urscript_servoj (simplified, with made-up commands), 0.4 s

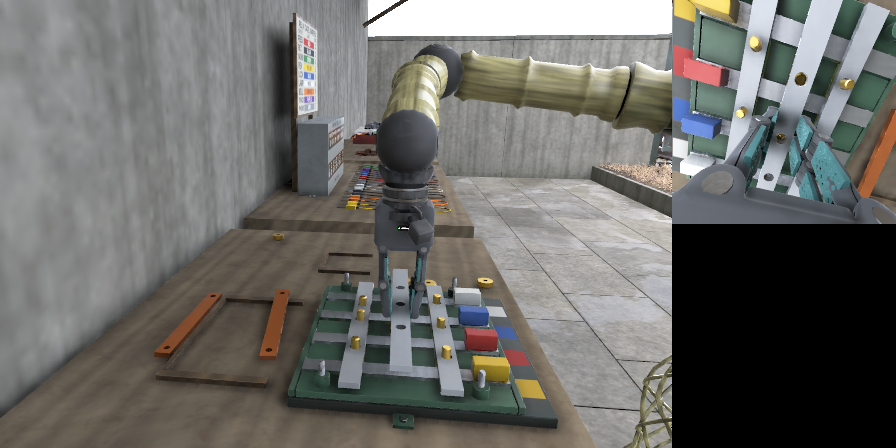R joints 99 27 74 101 96 77 -4, 724 7 75, 0 -1 -100, 97 -25 0, 26. Torso joints 648. Base. Camera 907 664 373, -13 -96 -26, -99 13 1
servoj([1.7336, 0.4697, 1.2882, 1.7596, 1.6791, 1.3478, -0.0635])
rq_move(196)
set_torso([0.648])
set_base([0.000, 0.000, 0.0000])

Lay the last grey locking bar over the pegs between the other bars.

servoj([1.7263, 0.4656, 1.2831, 1.7549, 1.6721, 1.3403, -0.0629])
rq_move(255)
